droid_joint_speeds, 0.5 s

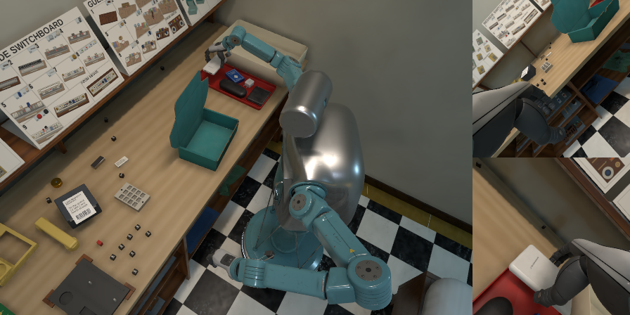R joints 18 71 17 83 60 -73 11, 489 -640 910, 0 0 -100, 91 -41 0, 62, tips 15 9 125, 20 85 125, 4 86 125. L joints 52 129 -57 136 126 -29 -33, 335 397 938, 0 0 -100, -87 50 0, 40, tips 15 -19 124, 21 -74 125, 4 -74 125. Torso joints 214. Base. Camera 354 730 2017, -2 -58 -81, -99 -8 8

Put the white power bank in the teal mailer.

[-0.44, -0.14, 0.55, 0.33, 0.25, -0.15, -0.46, 0.51, 0.000, 0.000, 0.000, 0.000, 0.000, 0.000, 0.000, 0.000, 0.000, 0.01, 0.00, -0.01, 0.00, 0.00, 0.00, -0.01, 0.58, 0.000, 0.000, 0.000, 0.000, 0.000, 0.000, 0.000, 0.000, 0.000, 0.000, 0.000, 0.000, 0.000]
